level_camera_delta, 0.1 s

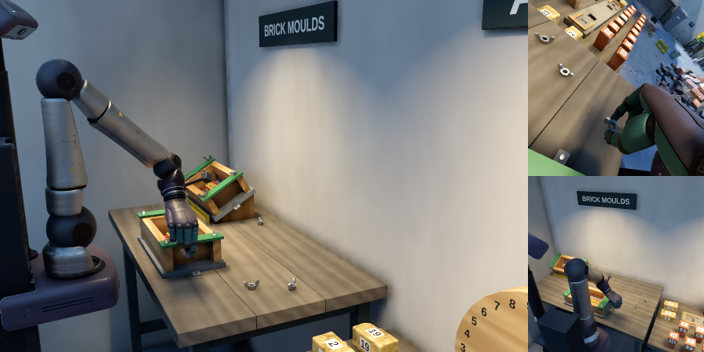R -202 477 1257, 1 100 0, 43 0 -90, 8, tips 15 30 124, 16 61 125, 7 44 66, -10 42 59, -21 41 53. Base. Camera 575, 0 22 98, 100 2 0

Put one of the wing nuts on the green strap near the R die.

R454463545500500501492t500510497i501491497m500501499r499500498l500500498
